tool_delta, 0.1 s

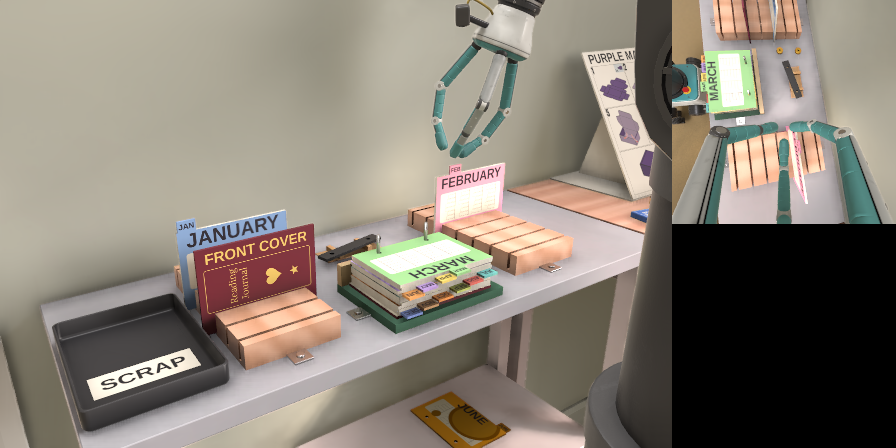R 170 202 847, -37 93 -1, 8 4 100, 21, tips 0 -17 199, 14 8 200, -15 8 199. Base. Camera 1144, -1 35 94, 100 2 0

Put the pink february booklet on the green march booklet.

R490520500502486479499t500500500i500500500m500500500
